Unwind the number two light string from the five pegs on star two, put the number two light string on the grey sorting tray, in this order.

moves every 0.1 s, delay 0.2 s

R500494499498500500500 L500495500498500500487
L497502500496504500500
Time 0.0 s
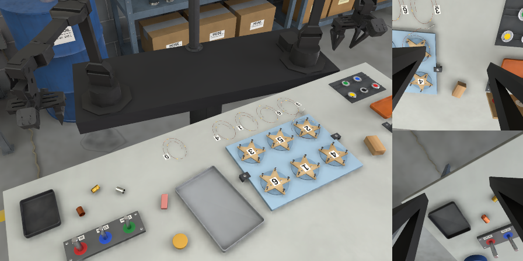C547 R389670412500600503596499529066 L628650487500600501596500529066

L493514499493511501500
L488524498489517501500
L484527498487520501500
L482529497486521501500
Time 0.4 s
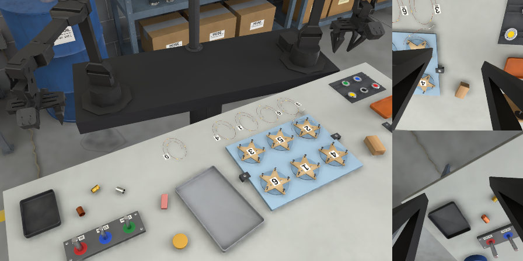C547 R389670412500600503596499529066 L627654486500600499597501523053

L481531498486521501500
L481532498486521502500
L480532498486520502500
L481531498486521502500
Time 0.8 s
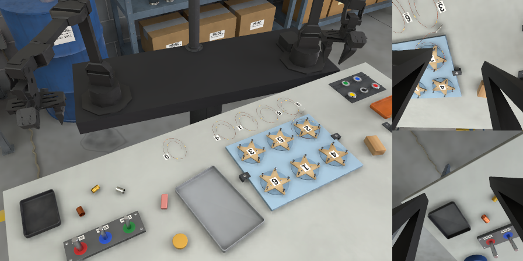C547 R389670412500600503596499529066 L622666485497599487600502499053

L481530499486521502500
L482529499486521502500
L482528498486520502500
L482529497486520502500
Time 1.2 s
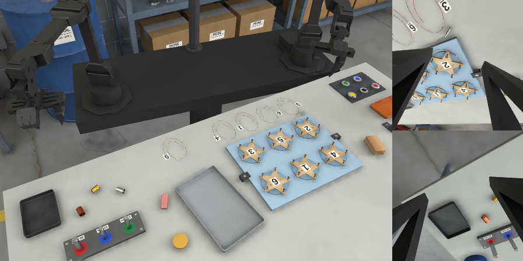C547 R389670412500600503596499529066 L616679484491597476597502474053

L482529495487519502500
L484532492489515502500
L487536489493509502500
L490533490
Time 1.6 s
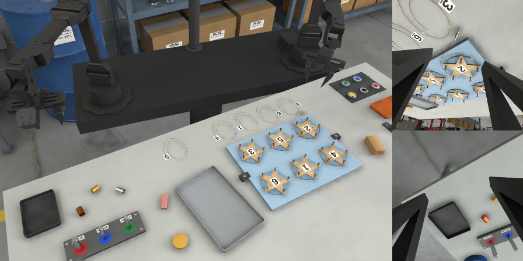C547 R389670412500600503596499529066 L611689483484593466588498452053

L494520493
L496508496
hold
L498499499499500500465
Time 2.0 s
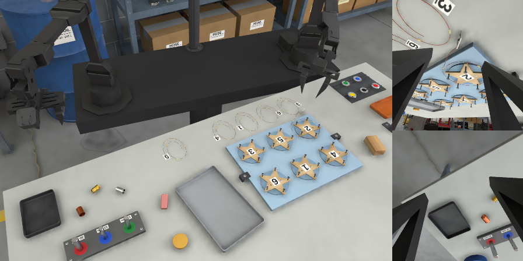C547 R389670412500600503596499529066 L608699481481591464585497448053

L497505496
L494513491499502500500
L493521487
L492524485500503500500
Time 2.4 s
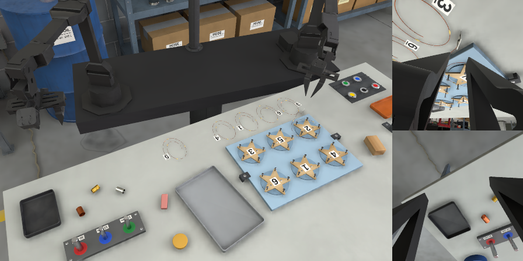C547 R389670412500600503596499529066 L608700480481591464585497448018

L492523484
L492519483499502501500
L493514483
L494511485
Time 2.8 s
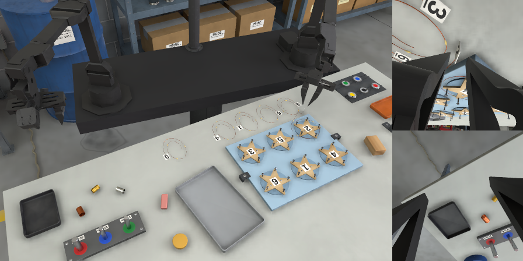C547 R389670412500600503596499529066 L606710477481592467584498445018

L495506487
hold
hold
hold
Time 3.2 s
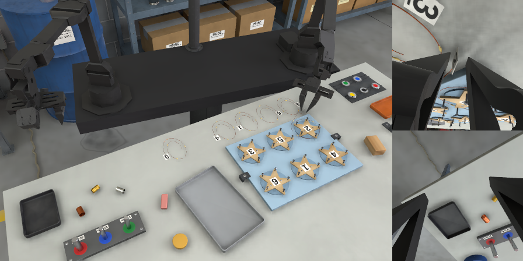C547 R389670412500600503596499529066 L605715475480592467583499445018

L497494493497500500482
hold
hold
R509493502496497499500 L494489493497499500500
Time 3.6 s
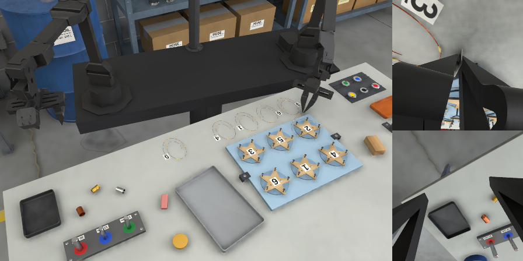C547 R389670412500600503596499529066 L605715474480592467584499445000

R524490506494491498500 L490481492497496500500
R539486510491486496500 L485474490497493500500
R549481513489483496500 L482468488497491500500
R551481513489483495500 L480465485496490500500
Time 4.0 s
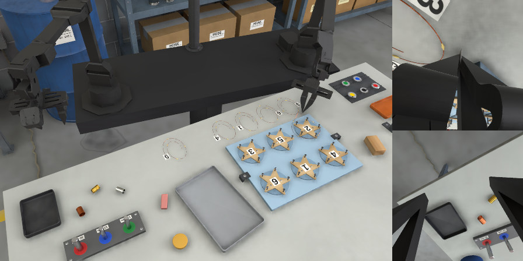C547 R392671413502600502594498533066 L604715474481592467586499448000

R551483513489483495500 L478464483496488500500
R550484512489482494500 L477465480495485500500
R550485512489482494500 L476466478495482500500
R549485512489482494500 L478468477496480499500
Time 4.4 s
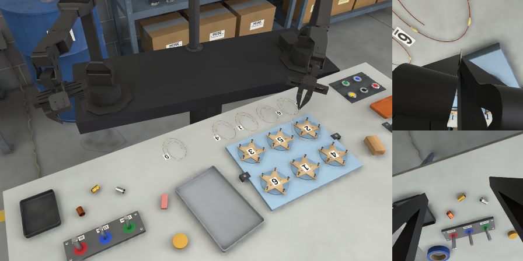C547 R408667417508600494586497551066 L598708471487593465592499461000

R549485512489483494500 L481472477497479499500
R548485512489483494500 L485474477498478499500
R546485511489483494500 L489473476498478499500
R545485511490483494500 L493472479498477499500
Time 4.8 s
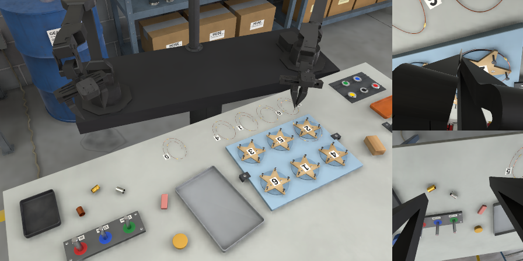C547 R424665421516598487574497567066 L592700465496592461599498486000

R547485512490483494500 L497472484498477499500
R549484513490483494500 L503472491498477499500
R550483515489482493500 L510471497498477499500
R550482515489482493500 L517469503498477499500
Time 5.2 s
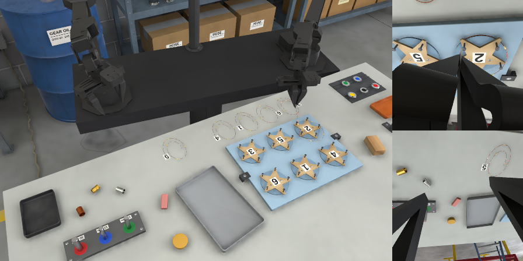C547 R438662424524596483560500580066 L590694460508592462599497514000

R549483514489483493500 L522467508498477500500
R549483514490483493500 L523462514497478500500
R550482513490483493500 L524458519495480501500
R550481512490483493500 L520457524495483501500
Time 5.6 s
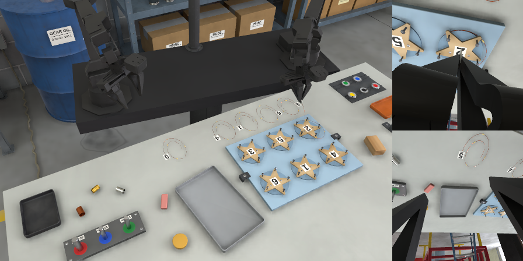C547 R454659429533592480543505590066 L595689462519593467592495539000

R551481512490483493500 L514460529496487501500
R552484512490483493500 L507460532
R552485514490482493500 L498458535498496500500
R551485514490482492500 L490456536498499500500
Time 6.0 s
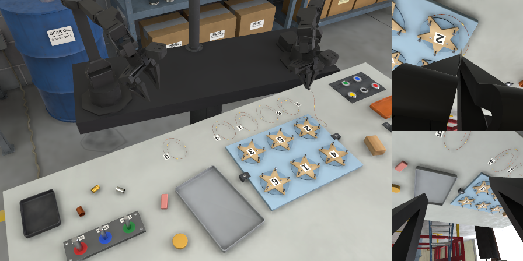C547 R469656434543588479525511596066 L601679470525592469582496557000

R550484513491483492500 L485455536498501500500
R549484512491483492500 L477453530497504501500
R549484512491483493500 L469449521497508502500
R549483512491483493500 L462449510497513502500
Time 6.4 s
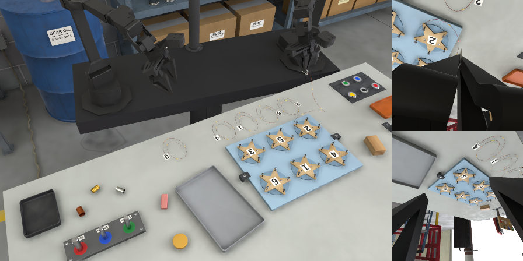C547 R485654438552583481506519598066 L598669481527592471582494557000

R549481512491483492500 L456451501497518502500
R549480512491483492500 L453459492498522502500
R548481512491483492500 L453469486498523502500
R539484510493487493500 L463477486498519502500
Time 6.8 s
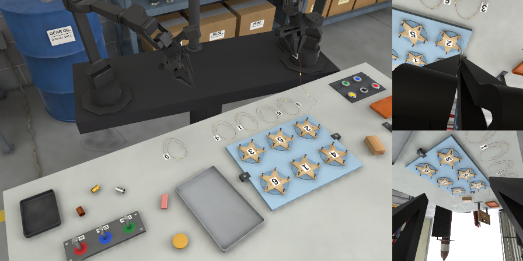C547 R500651443560578485488528595066 L586655484521592466590496544000

R526487506 L477484491
L489489496499505501500
hold
R503490500 L498493499499501501500
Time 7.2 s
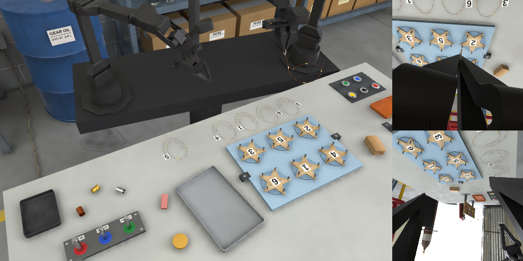C547 R511649446565575489477534591066 L575650480514592462597496526000

hold
hold
hold
R507490501499499498487 L493494493498508503500
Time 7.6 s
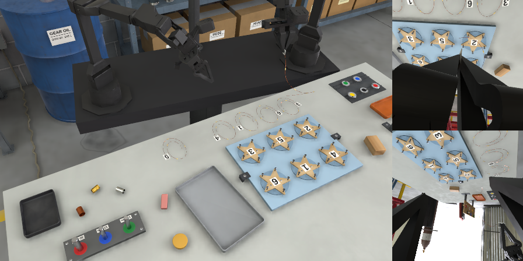C547 R511649446566575489477534591066 L575649480514592462597496525000

R512490503 L487495487498516504500
R515491505 L482496482498522505500
R516493506 L481496480498523505500
R516493505499500498500 L480496480498523505500
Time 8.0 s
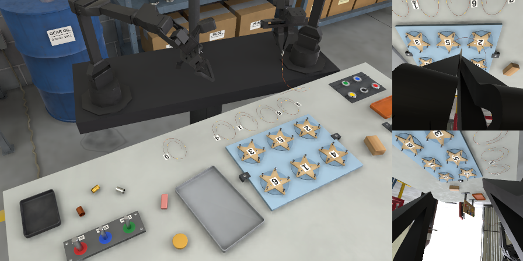C547 R513648446566574489476534591053 L573650479509592462599497514000

R515492504 L479496480498523506500
R515491504 L479496481498524506500
R514491504 L480495481498524506500
R515491505 L480495482498523506500
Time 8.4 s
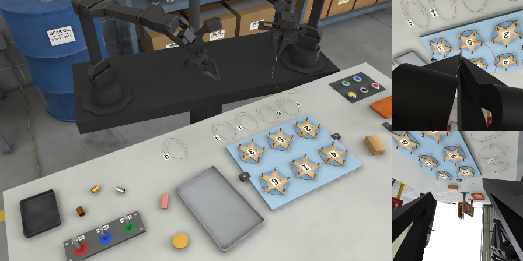C547 R517649448566575489476534591053 L567651473495592462599500486000

R515491505 L480495482498523506500
R515491504 L480496482498523506500
R515491504 L479496482498523506500
R516490504 L480496482499523506500
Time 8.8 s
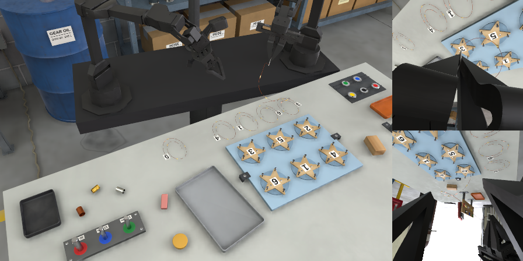C547 R521649449566575489476534591053 L560653468481592466591504459000

R516491504 L480495482499523506500
R516491504 L481495483499524506500
R515491503 L482495485499522505500
R511490502 L487494489499516504500
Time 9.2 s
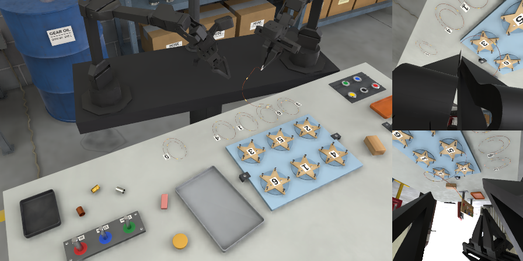C547 R526649450566575489476534591053 L554654462468591473576508435000

R507490501
hold
hold
hold
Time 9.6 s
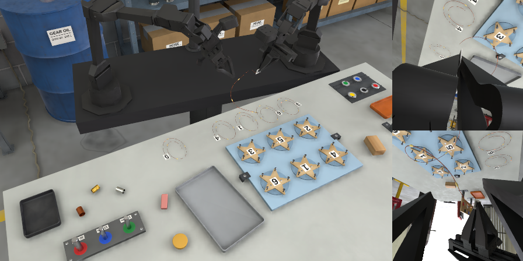C547 R528649451566574489476535591053 L550655459462590480564510424000

L500491499498500502500
hold
hold
L500491499
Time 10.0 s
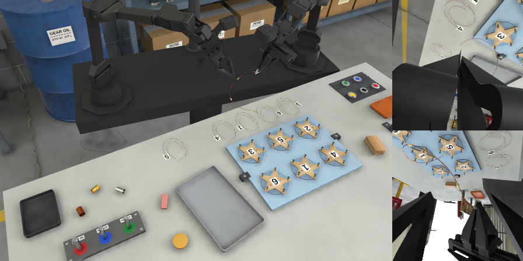C547 R528649451566574489476535591053 L550655459461590480564510423000

hold
hold
hold
hold
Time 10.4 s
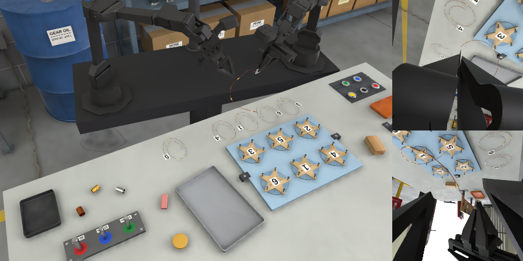C547 R528649451566574489476535591053 L550655459461590480564510423000

hold
hold
hold
hold
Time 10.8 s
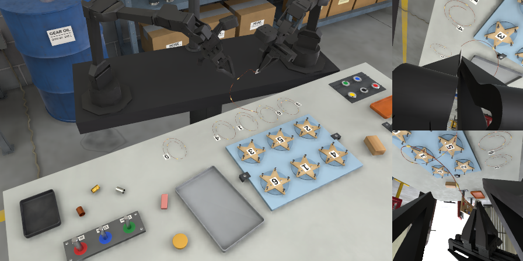C547 R528649451566574489476535591053 L550655459461590480564510423000

hold
hold
hold
hold
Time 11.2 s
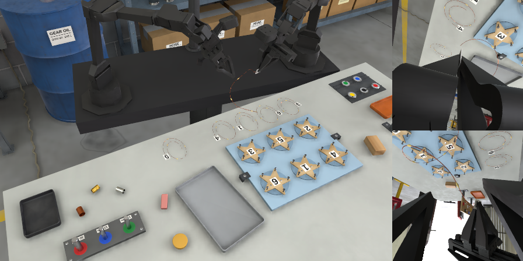C547 R528649451566574489476535591053 L550655459461590480564510423000

hold
R508491504497495493477
R514491506495490487500
R518492507493486483500
R517491505493487481500
R516491503495490484500
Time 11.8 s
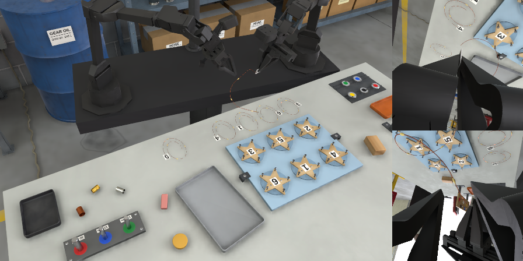C547 R531649452571570492471539587030 L550655459461590480564510423000

R516493501497494488500
R518499501499498492500
R519507500
R516504501
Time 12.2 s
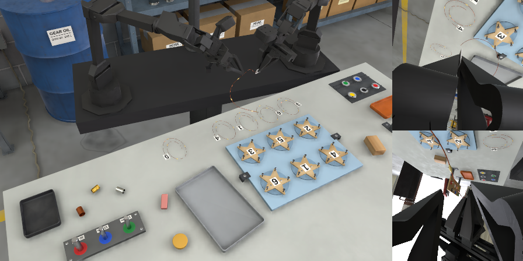C547 R537649454581558497467549581030 L550655459461590480564510423000

hold
R506492501
hold
R503489500499500497470
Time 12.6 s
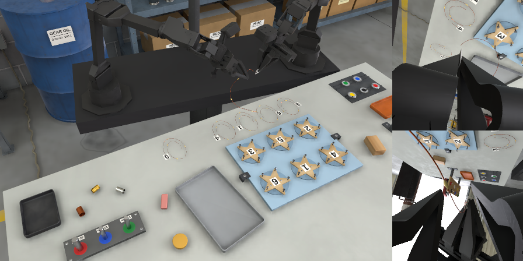C547 R541654454581558498468549581030 L550655459461590480564510423000

hold
hold
hold
hold
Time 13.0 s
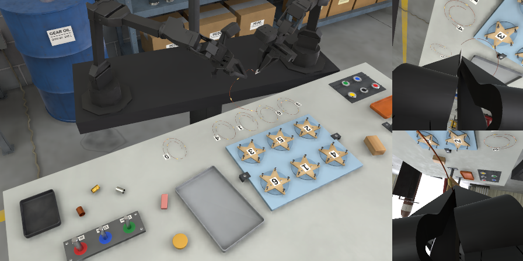C547 R541654454582558498468549581000 L550655459461590480564510423000

hold
hold
hold
hold
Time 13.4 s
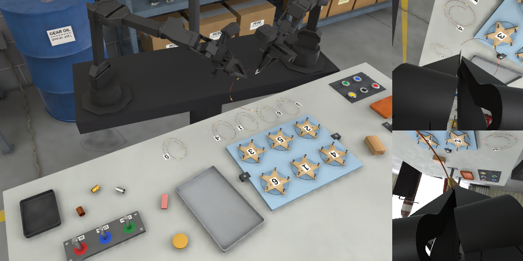C547 R541654454582558498468549581000 L550655459461590480564510423000

hold
R502489500
hold
hold
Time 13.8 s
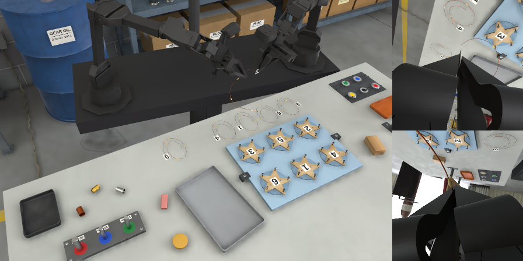C547 R541654454582558498468549581000 L550655459461590480564510423000

hold
hold
hold
L500491500498500502540
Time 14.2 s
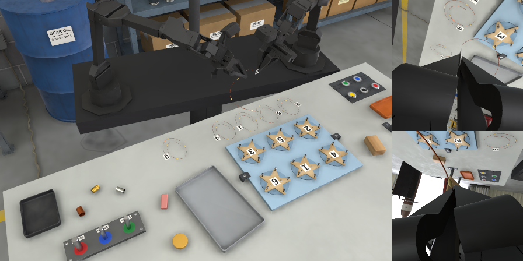C547 R541653454582558498468549581000 L550655459461590480564510423000

hold
hold
hold
R500490495499499498500 L503490501
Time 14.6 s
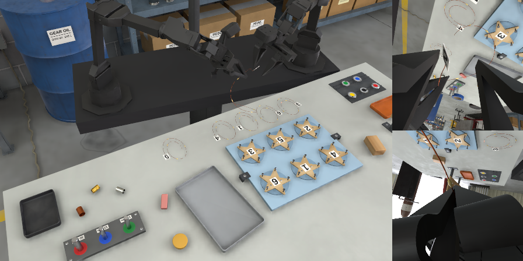C547 R541653454582558498468549581000 L550655459461590480564510423040

R494494478496496499500 L513486507
R486500459493494500500 L526481514
R479505443491492501500 L537472520
R476507436491492501500 L543467524497498501500
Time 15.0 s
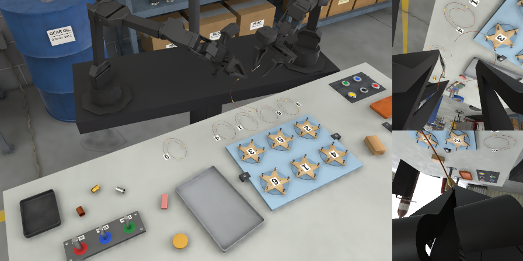C547 R541654452581558499464551578000 L551657460462590481563511423040

R476505438491491501500 L546471527498496498500
R476503441491491501500 L548477531501494494500
R475501441490490501500 L552480534502493492500
R475501440490490501500 L554482535503491491500
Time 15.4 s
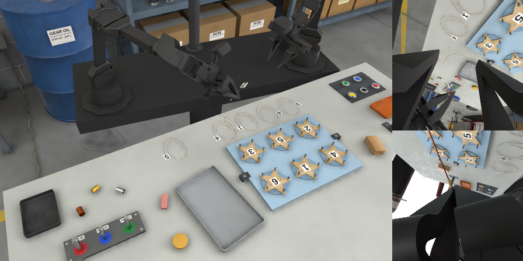C547 R533659432579561501455558568000 L564652466464591481565510425040

R475502440490490501500 L555483536503491490500
R476504442490490502500 L554484537503491489500
R477507446490490502500 L553487538503491489500
R480511450490490502500 L550489537503491490500
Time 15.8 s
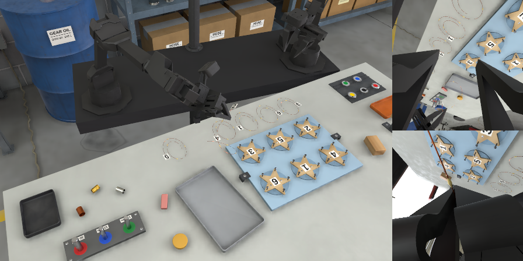C547 R525663412577564503445563555000 L580649477476596484573506432040

R484519457493493502500 L536490527
R489527465 L521492516
R494532474499499502500 L509493508
R497533480500499502500
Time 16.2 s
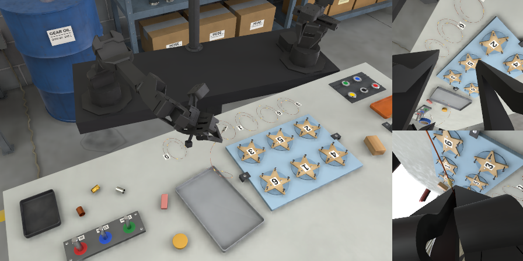C547 R518671396574567505438565544000 L594648487487598487578502438040

R496531484501500502500
R493529486501500503500
R490527488501500503500
R489524490501500503500
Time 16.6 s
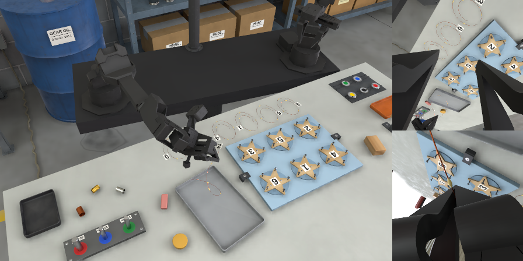C547 R517685391571570508435561545000 L595648487488598487579502438040

R488523491501500503500
R488524492502500503500
R488526491502500503500
R489525491502500503500
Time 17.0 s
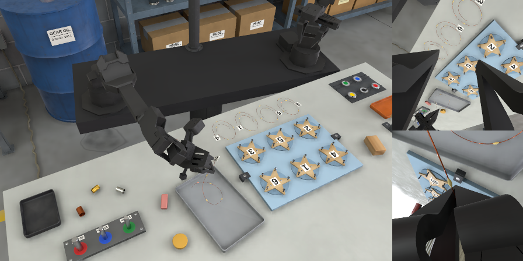C547 R513695388568573509432557546000 L595648487488598487579502438040

R491521491501500502500
R494514493500500501500
R496506494
hold
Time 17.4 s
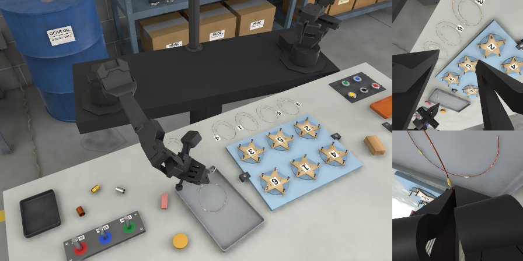C547 R510705386564576512430552548000 L595648487488598487579502438040

R500494496
hold
hold
R499498494
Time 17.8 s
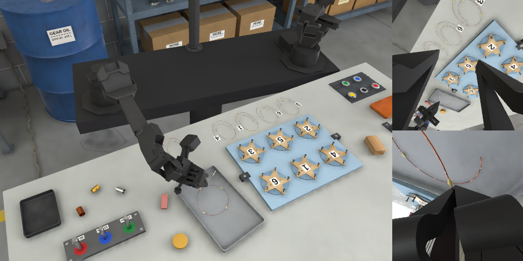C547 R509708385564576513429552548000 L595648487488598487579502438040

R497504493
R497504492498501499500
hold
hold
hold
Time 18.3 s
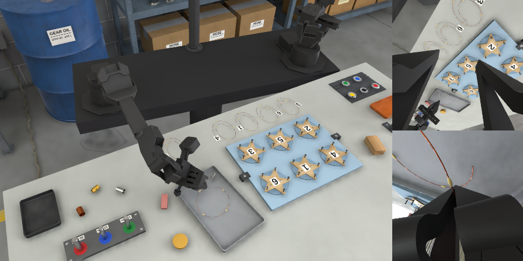C547 R508710385564576512429552547000 L595648487488598487579502438040

hold
R501492498499501499522
R501489498
R500480497
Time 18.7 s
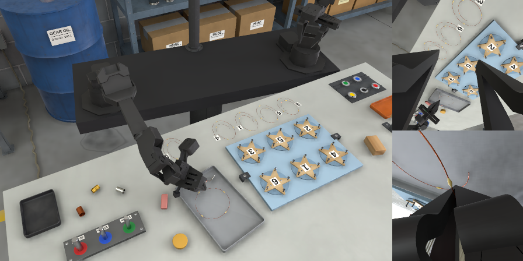C547 R508711384564576512429552548000 L595648487488598487579502438040

R499468497
R498456497
R496446498
R490437501
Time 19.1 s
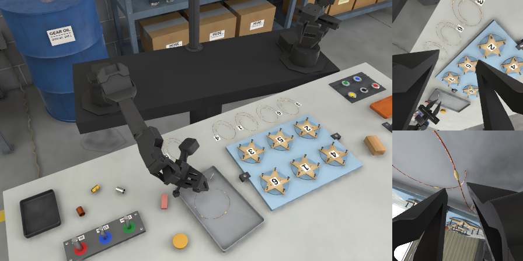C547 R508710384563577513429550549022 L595648487488598487579502438040

R483429505
R474428510495500497500
R468430515
R464432520
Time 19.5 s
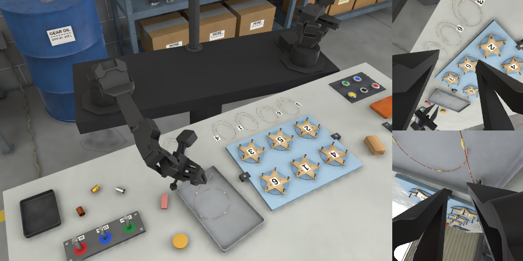C547 R505700386563577514429550549022 L595648487488598487579502438040

R466435522
R475448518
R487463512
hold
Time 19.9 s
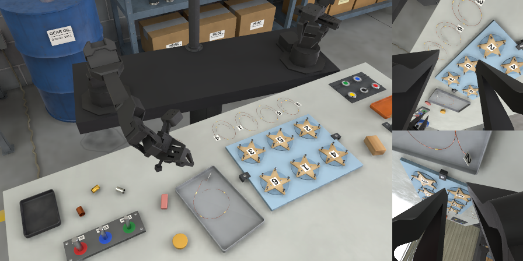C547 R495685391563577513429550549022 L595648487488598487579502438040

hold
hold
hold
hold
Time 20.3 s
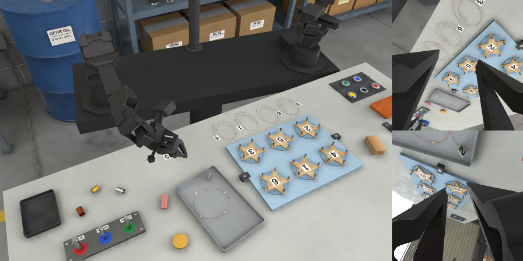C547 R491681393563577513429550549022 L595648487488598487579502438040

R500479502
hold
hold
hold
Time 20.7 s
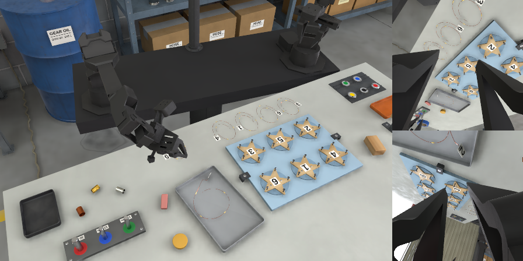C547 R491681393563577513429550549022 L595648487488598487579502438040

hold
hold
